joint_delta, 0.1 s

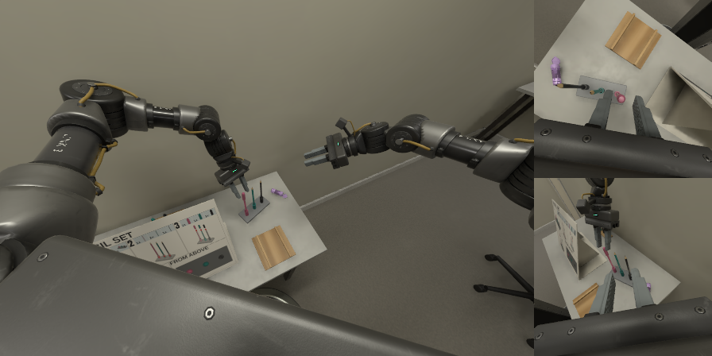R joints 87 27 -101 83 -27 35 -117, 579 -12 327, -12 85 -52, 99 15 1, 26. L joints 90 38 -112 100 -56 17 -148, 472 207 198, -21 -35 -91, -87 50 1, 32. Torso joints 831. Base. Head 14 52. Camera 124 19 770, 60 15 -78, 25 -97 0

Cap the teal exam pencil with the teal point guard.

R500500500502500498501500 L525562521574480457622500 B500500500
